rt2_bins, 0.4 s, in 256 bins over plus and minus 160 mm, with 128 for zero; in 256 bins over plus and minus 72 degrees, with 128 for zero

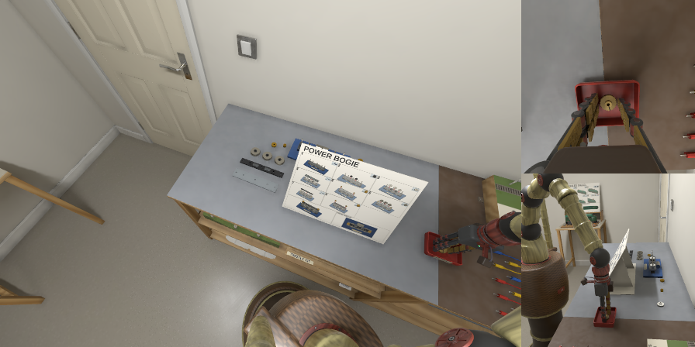R 619 -166 28, 0 0 -100, 34 -94 0, 40. Base. Camera 28 234 886, 36 34 -87, 68 -73 0

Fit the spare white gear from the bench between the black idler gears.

0 134 135 155 127 128 136 164 128 128 128
